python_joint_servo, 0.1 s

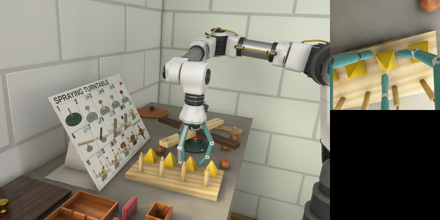R joints 102 25 -106 101 -86 77 130, 464 7 841, 0 0 -100, -59 81 0, 55, tips 0 -34 199, 29 17 200, -30 17 199. Torso joints 289. Base. Camera 425 806 1270, 15 -94 -30, -98 -18 5
arm.servo_j([1.785, 0.430, -1.841, 1.771, -1.500, 1.338, 2.261])
arm.gripper.move(0.055)
arm.move_thumb(0.000, -0.034, 0.199)
arm.move_index(0.029, 0.017, 0.200)
arm.move_middle(-0.030, 0.017, 0.199)
torso.move(0.289)
base.move(0.000, 0.000, 0.000)

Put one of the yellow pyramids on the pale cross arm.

arm.servo_j([1.772, 0.430, -1.849, 1.772, -1.517, 1.326, 2.264])
arm.gripper.move(0.056)
arm.move_index(0.030, 0.017, 0.200)
